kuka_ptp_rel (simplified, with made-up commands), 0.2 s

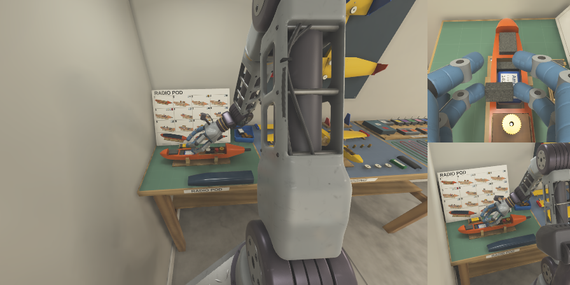R joints 28 27 123 69 62 -55, 779 -24 974, 35 75 -56, 90 -43 -1, 27, tips 19 -22 147, 18 22 147, -18 22 146, -18 -22 146. Torso joints 383. Base. Head -30 38. Camera 297 146 1368, 68 -40 -61, -51 -86 0

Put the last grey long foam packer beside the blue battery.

PTP_REL {A1 2.70, A2 4.25, A3 -0.87, A4 3.06, A5 5.06, A6 -5.12}
GRIP(27.7)
